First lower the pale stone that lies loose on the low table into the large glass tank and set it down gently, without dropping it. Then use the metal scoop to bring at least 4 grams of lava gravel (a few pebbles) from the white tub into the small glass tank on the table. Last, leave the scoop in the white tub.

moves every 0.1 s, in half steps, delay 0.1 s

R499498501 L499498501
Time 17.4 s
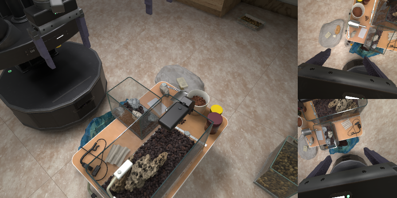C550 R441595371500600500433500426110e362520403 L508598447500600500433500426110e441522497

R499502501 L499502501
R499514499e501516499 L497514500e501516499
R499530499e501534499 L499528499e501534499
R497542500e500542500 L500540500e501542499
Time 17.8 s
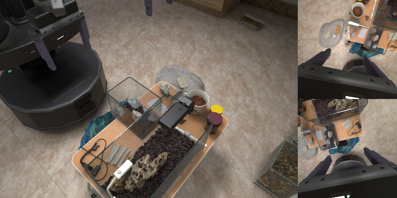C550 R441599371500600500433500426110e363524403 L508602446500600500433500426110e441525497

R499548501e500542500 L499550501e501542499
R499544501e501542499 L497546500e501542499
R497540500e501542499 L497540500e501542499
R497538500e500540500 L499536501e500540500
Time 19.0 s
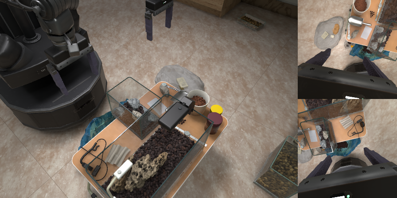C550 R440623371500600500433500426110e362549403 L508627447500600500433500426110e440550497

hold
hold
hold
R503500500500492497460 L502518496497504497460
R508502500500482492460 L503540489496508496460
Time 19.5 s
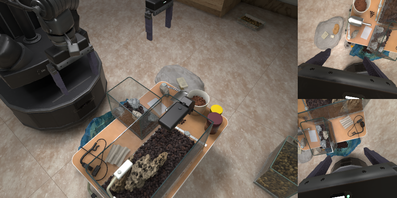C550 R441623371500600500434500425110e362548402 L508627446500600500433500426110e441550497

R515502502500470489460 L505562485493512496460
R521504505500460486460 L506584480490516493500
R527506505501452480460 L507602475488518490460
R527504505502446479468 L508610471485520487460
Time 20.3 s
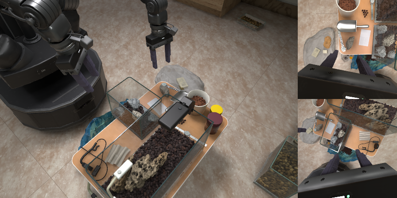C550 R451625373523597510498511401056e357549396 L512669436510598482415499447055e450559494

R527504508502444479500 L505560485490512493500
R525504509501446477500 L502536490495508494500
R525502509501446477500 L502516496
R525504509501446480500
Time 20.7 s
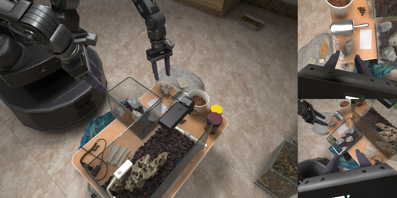C550 R458626375532592523541508409056e359553390 L512681433513596476411500454052e454563493

R522504506501452480500
R517502506501460483500
R511500506500470489500
R507500504502480493500
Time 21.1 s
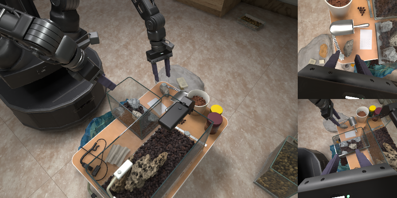C550 R462627376534587535570501429056e362559385 L513681433513596476411500454052e454563494

R503500500
hold
R499498501499500499500
hold
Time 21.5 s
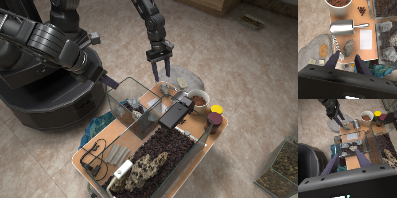C550 R463628376533587537574500433056e363560384 L513681433513596476411500454052e454563494

hold
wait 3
R499498501 L497496500
hold
hold
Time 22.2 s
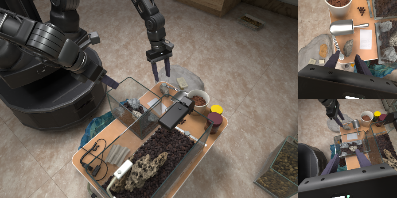C550 R463627376534587537574500433056e363560384 L512681433513596476411500454052e454563494

hold
L503514497500502500500
L504530493500504500500
L506544489500504500500
L507550488500504500500
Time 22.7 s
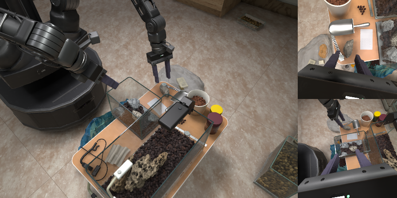C550 R463628376534587537574500433056e363560384 L513686431513596476411500455052e457567491

L507548488500504500500
L505540487
L502532490
L503524494499500499500
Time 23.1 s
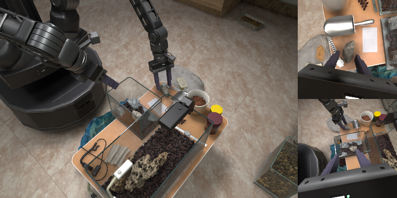C550 R463628376534587537574500433056e363560384 L515696429512596476410500457052e461574488

L503512497
L500504497
hold
hold
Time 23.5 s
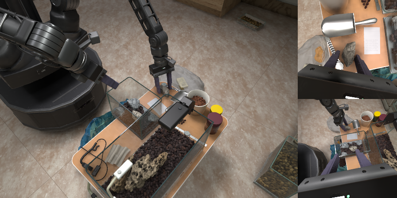C550 R463627376534587537574500433056e363560384 L515699428512596475410500457052e462576487

L499498501500500500460
L499498501500500500460
L500498500500500500460
L500498500500500500460
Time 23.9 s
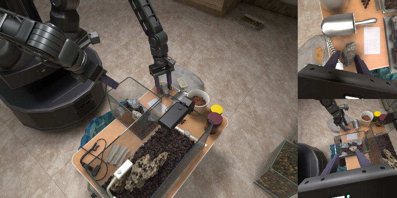C550 R463628376534587537574500433056e363560384 L515699428512596475410500457042e462575487

L500498500500500500460
L500498500500500500490
L500498500500500500490
L499498501500500500490
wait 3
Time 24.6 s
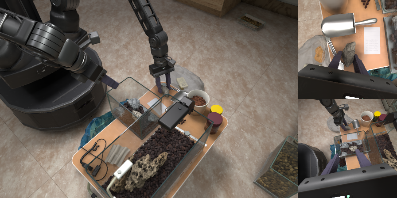C550 R463628376534587537574500433056e363560384 L515699428512596475410500457039e462575487

hold
L499498499
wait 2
L500482500
L500462500
L497444497499506499500
L493430496500512497500
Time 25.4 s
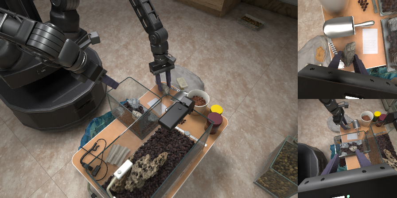C550 R463628376534587537574500433056e363560384 L515692428512596475409501459039e460571489

L486416491500522497500
L481402485499534496500
L478394482499540493500
L475390479499542493500
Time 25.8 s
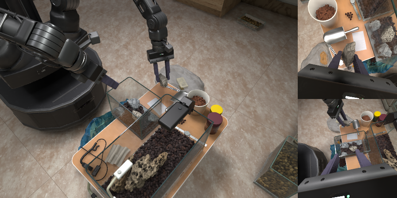C550 R463628376534587537574500433056e363560384 L511671425510595472402504481039e453562495

L468392475500544494500
L461402468500544494500
L453420456499546493500
L444438446497546494500
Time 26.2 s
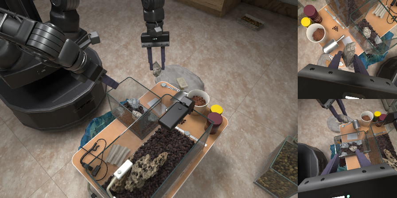C550 R463628376534587537574500433056e363560384 L503650418504595469402510516039e448556498

L433456434497546494500
L425472425499546493500
R503508506 L421480421499546493500
R507520510 L425484422499544493500
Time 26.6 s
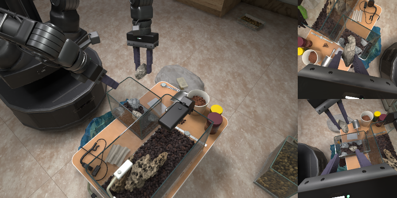C550 R463628377534587537574500433056e363560384 L487643401498595468414515549039e447555493

R511530515 L434488433497534494500
R514536517 L445494444499524496500
R515538519 L460496458499514499500
R515536516 L475498474
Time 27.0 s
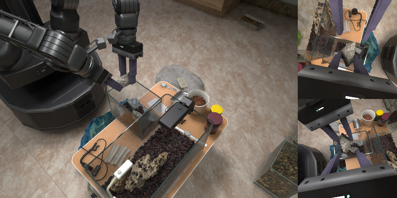C550 R467636380534587537574500433056e366562384 L475642389494595469426517565039e446557486

R509528513 L488498490
R507520510 L496496498
R503510506 L500496500
hold
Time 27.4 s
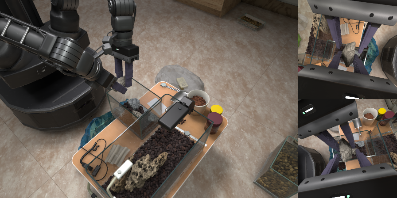C550 R468641383534587537574500433056e367563384 L473642387494595468426517565039e446557485

R500498500 L499498501500502500500
hold
hold
R499498501500500500460
R499498501500500500460
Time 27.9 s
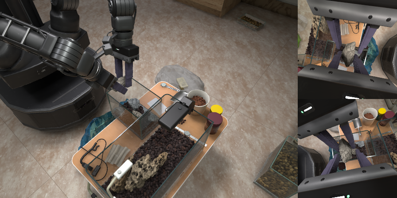C550 R469641383534587537574500433056e367563384 L473642387494595468427517566039e446557485

R499498501500500500460 L500498500
R500498500500500500460
R499498499500500500460
R499498499500500500464
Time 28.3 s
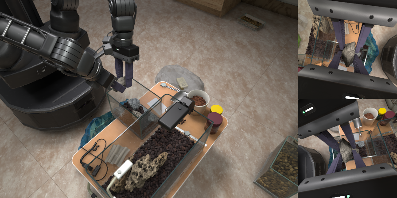C550 R468641383533587537575500433036e367564384 L473642387494595468427517566039e446558485

hold
hold
hold
hold
L499498501500500500513
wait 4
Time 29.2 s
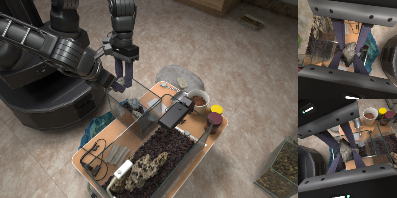C550 R468642382533587537574500433036e368564384 L473642387494595468427517566044e446558485

hold
hold
hold
L500482506
R497496500 L504466513
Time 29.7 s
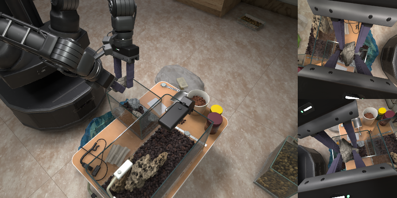C550 R468642382533587537574500433036e368564384 L473642387494595469427517566052e446557485

R489494485 L520460525502500496500
R483492470500502500500 L540464534504500493500
R483488453500516497500 L561484539505498490500
R491488440500530497500 L581508542506498486500
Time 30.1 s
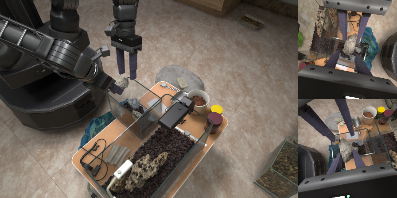C550 R466641378534587536573500431036e364563383 L480634393497595470427519566052e445555489

R501488434500544497500 L588520544508498485500
R508490432500554497500 L589522543509496483500
R511490432499556496500 L589520543508496482500
R511490432499556496500 L586524543506498483500
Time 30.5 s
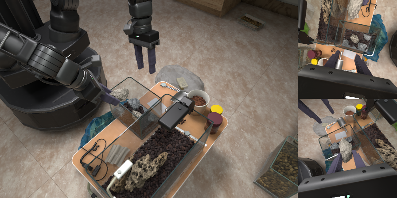C550 R467639363547586522544499410036e360559384 L499638402509597476428523566052e448558489

R511488432502556496500 L579538538506498486500
R509490431502558496500 L570554525506498489500
R508490430499558496500 L548572510505498490500
R509490431499556496500 L528586498
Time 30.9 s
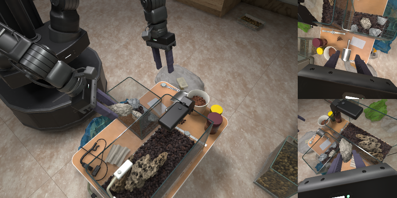C550 R469637347554584499501499400036e361557388 L516649409518596481430527566052e453564486

R515490428499556496500 L515592489
R521492423499556496500 L506592486
R534496416500556497500 L503582486
R545502417500552497500 L505570487
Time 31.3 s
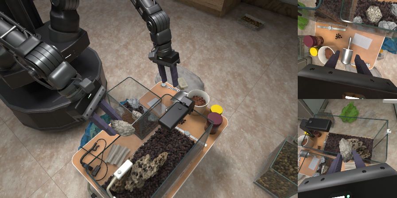C550 R473636330551583476459499409036e372561392 L519670407520596481430527566052e458573481

R542524436499538499500 L504552493
R531544457500522500500 L502532496
R519560474503510503500 L500512497
R513568485504502504500 L499502499
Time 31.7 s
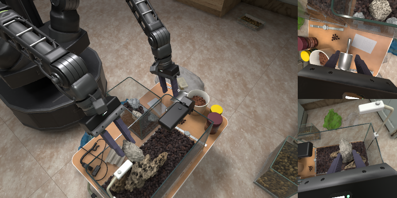C550 R482643317543583465437500422036e385577390 L520680405520596481430528566052e460577478

R510570490503500503500
R509566492503500503500
R506552495503500503500
R504536496
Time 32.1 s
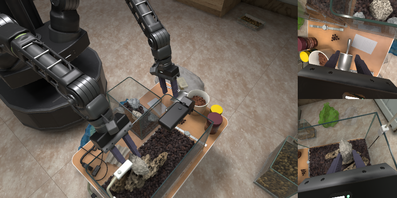C550 R484658315540586468437500422036e390590387 L520680405520596481430528566052e460577478

R501516499
R500502500500500500500
hold
hold
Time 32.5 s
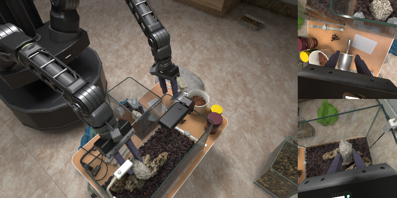C550 R485662314539586468437500422036e390593386 L520680405520596481430528566052e460577478

R499512501
R499524501500498500500
R499522501
R500512500
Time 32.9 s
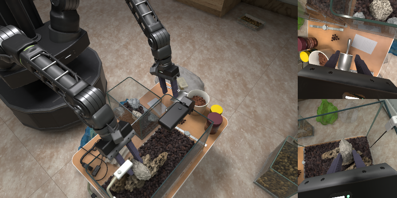C550 R485666314539586468438500422036e390594386 L520680405520596481430528566052e460577478

R500510500
R499510501
hold
R497502503501500501500
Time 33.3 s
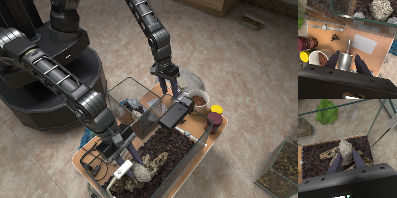C550 R485668314540586468437500422036e391595386 L520680405520596481430528566052e460577478

R499502501
hold
hold
hold
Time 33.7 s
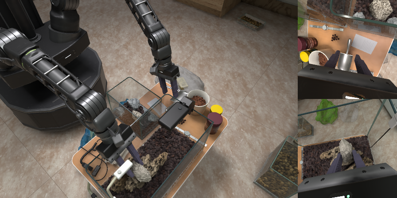C550 R485668314539586468437500422036e391596385 L520680405520596481430528566052e460577478

R497502503501500501510
R497502503501500501508
hold
R499502501500500500500
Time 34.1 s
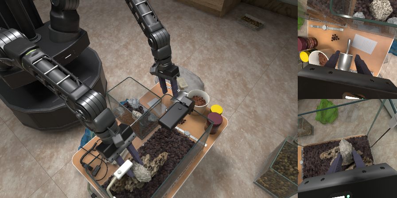C550 R485668314539586469437500422036e391596385 L520680405520596481430528566052e460577478

hold
hold
hold
R499498501
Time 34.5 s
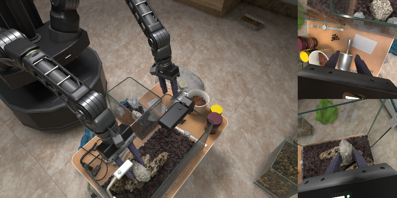C550 R485668314539587469437500422044e391596385 L520680405520596481430528566052e460577478

hold
hold
R499498501500500500513 L499498501500500500478
hold
L500498500
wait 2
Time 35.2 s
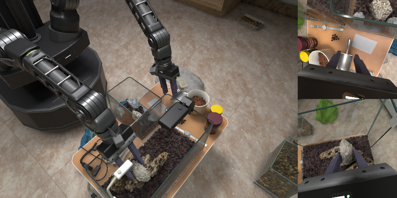C550 R485668314539587469437500422053e391596385 L520680405520596481430528566037e460577478

hold
hold
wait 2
R496484501
R494468503
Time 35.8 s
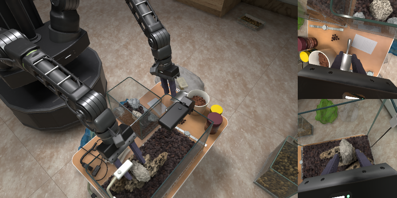C550 R485668314539587469437500422057e391595386 L520680405520596481430528566030e460577478

R494456505
R494452505
R491440505499500499500
R488432508496500496500
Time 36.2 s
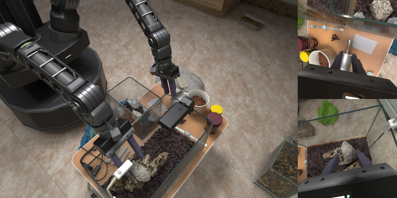C550 R484658315539586468437500422057e389588387 L520680405520596481430528566030e460577478

R484418515495498494500
R474406519495496494500e462414530
R451420529496486496500
R428450540500476500500
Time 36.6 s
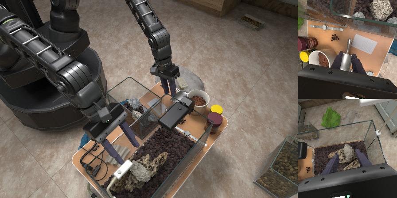C550 R479640319544583466440499420057e379567392 L520680405520596481430528566030e460578478

R418476547501470504500 L500510497
R416490548504468507500 L503528494
R415496547504466507500 L506542492
R416498545504468507500 L507550488500498500500
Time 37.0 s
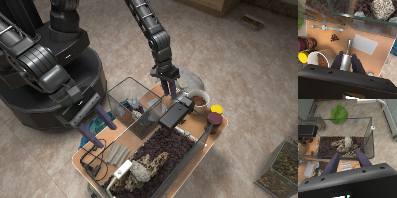C550 R461635329548585477459499409057e360553392 L521685404520596481430527566030e461582476

R425498540504472507500 L509548489
R438498533503476506500 L507542493
R454498524504482504500 L506532495
R470498517503486503500 L506526495
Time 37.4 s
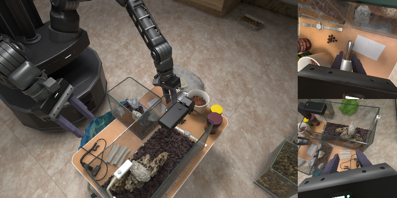C550 R446634337549587488478499402057e347548392 L523695402520596482429527565030e463590472

R484500509 L504516496
R494498503501498501500
hold
hold
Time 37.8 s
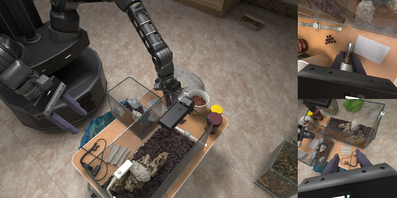C550 R443634339548587492483500401057e346548392 L523698401520596481429527565030e463592471

L499498501499500499470
hold
L500498500
hold
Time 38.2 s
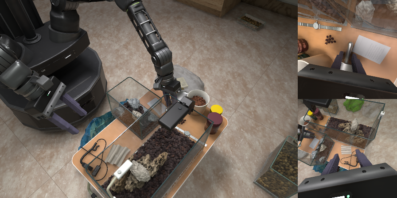C550 R443634338548587492483500401057e346548392 L523698401521596481430528565020e463591472

hold
hold
hold
hold
L496476501497500503500
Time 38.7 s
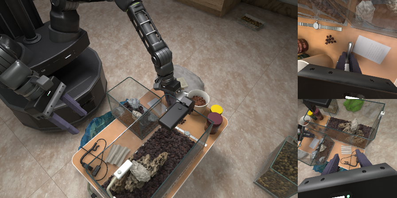C550 R443634338548587492483500401057e346548392 L523698401521596481429528565014e463591472

L493448501493500507500
R499498501 L493414498484496512500
L493392493474494516500
L496378490464492520500
